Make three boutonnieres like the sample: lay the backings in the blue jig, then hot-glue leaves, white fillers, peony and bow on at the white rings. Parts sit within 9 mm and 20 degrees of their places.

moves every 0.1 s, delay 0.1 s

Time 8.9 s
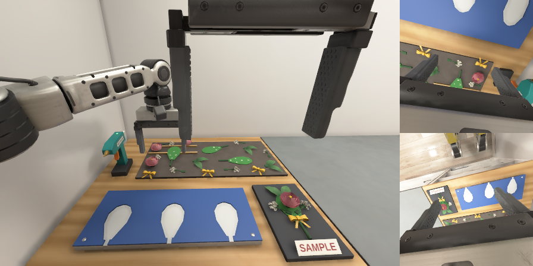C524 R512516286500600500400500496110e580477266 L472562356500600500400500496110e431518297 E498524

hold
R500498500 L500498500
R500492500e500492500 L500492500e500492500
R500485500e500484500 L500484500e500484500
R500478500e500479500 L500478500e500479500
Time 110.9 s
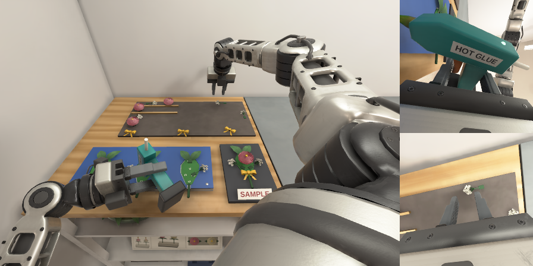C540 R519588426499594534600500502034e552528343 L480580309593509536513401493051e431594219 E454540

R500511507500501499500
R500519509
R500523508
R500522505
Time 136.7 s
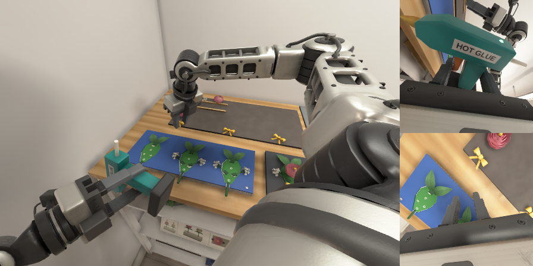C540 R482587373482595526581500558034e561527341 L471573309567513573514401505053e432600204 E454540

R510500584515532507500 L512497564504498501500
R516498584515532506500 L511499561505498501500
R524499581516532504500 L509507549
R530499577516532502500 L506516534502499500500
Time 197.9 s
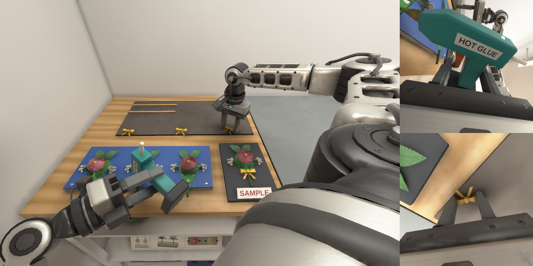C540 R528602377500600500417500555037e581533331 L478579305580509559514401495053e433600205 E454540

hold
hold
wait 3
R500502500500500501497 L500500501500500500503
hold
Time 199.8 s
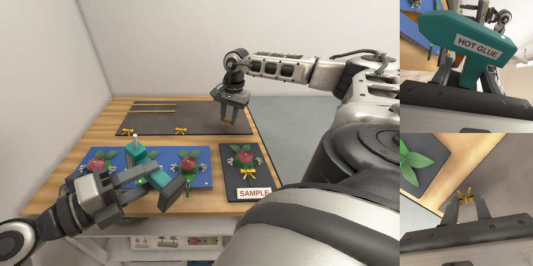C540 R524590375500600500415500553032e580532331 L477572302579509561514401496054e430599204 E454540

R445498479500490500500 L478501451494492499497
R445499476500489500500e467499518 L478502450494492499500
R448500473500489500500e466498516 L482506456494493500500e498492444
R450500471500489500500e466499513 L486509466496495500500
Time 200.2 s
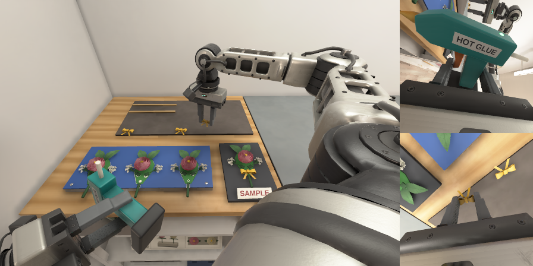C540 R502588367500600500409500541030e568533338 L468572283572514568512401507052e426598181 E454540

R453501467500489500500e466500512 L492510480497497499500
R456500464500489500500 L496508491
R459500461500489501500
R461500458500490501500
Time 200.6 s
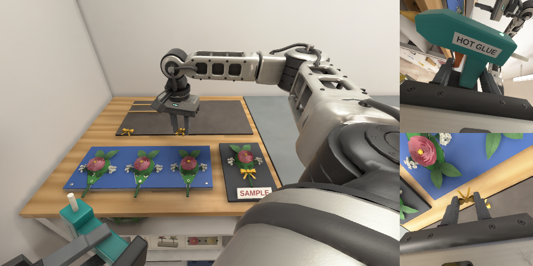C540 R482588353501600500403501525030e553532343 L465576273568517571511401512052e428595168 E454540

R464500454500490500500 L500500500
R466500452499489500500
R469500450499489500500
R474500451500490500500
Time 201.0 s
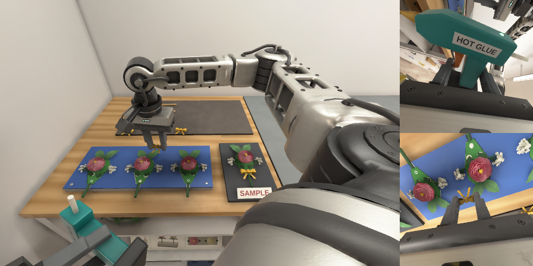C540 R466588334500600500400500510030e538533345 L465576273568517571511401512052e428595167 E454540

R481500461500492501500
R488500474500495501500
R495500487
hold
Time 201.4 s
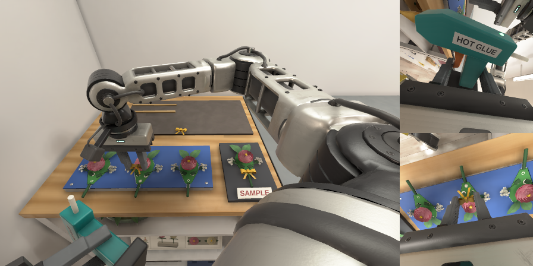C540 R458588316500600500400500498030e524534344 L465576273568517571511401512052e428595167 E454540

R500500500499500500500
hold
hold
R501505501500501500500e500497500
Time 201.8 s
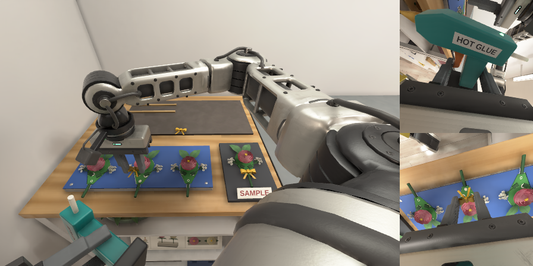C540 R457588316500600500400500498030e524534344 L465576273568517571511401512052e428595167 E454540

R501511501500502500500e501501500
R502517501500503500500
R502522501500503500500
R501521501
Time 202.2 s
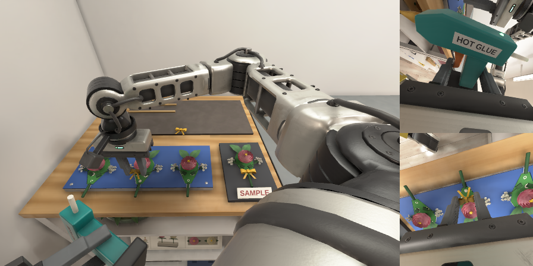C540 R458593316500600500400500501030e525536344 L465576273568517571511401512052e428595167 E454540

R500518500
R499512500
R500508500
R500503500
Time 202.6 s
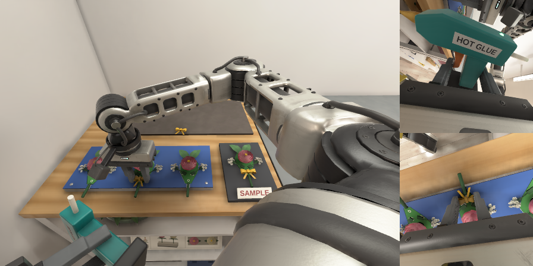C540 R458599316500600500400500502030e525538344 L465576273568517571511401512052e428595167 E454540

R500502500500500500522
hold
hold
hold
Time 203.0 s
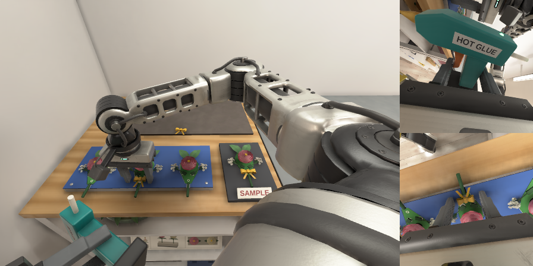C540 R458600317500600500400500502052e524539344 L465576273568517571511401512052e428595167 E454540

hold
hold
R502491499
R503479501 L500498500
R504471509 L500492500
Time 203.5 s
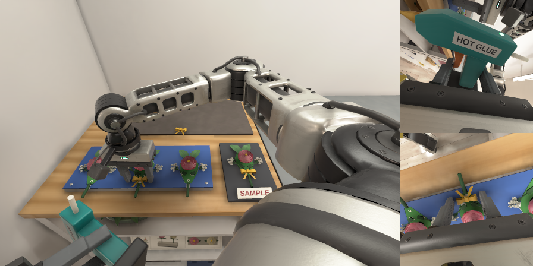C540 R458597316500600500400500502052e525538344 L465576273568517571511401512052e428595167 E454540

R507472519500501500500 L501487501
R514483535500502500500 L508489505501502500500
R520494549500503500505 L519494512502506500500
R523500557500503500500 L534497523503510500500
